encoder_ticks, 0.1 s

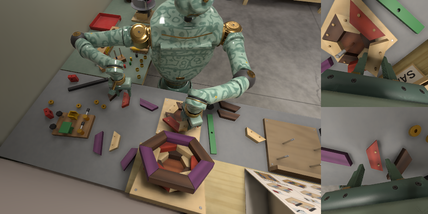R joints 75 90 -58 141 129 -112 -89, 341 -351 72, 0 0 -100, -7 -100 0, 55. L joints 101 2 -73 71 129 -132 39, 559 -20 119, 0 0 -100, 97 24 0, 36. Torso joints 211. Base. Camera 852 -160 790, -50 2 -87, 4 100 -1
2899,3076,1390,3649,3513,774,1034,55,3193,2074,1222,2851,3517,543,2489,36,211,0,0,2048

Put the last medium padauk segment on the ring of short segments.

2880,3076,1375,3648,3469,805,1017,55,3175,2080,1222,2860,3496,553,2480,0,211,0,0,2048
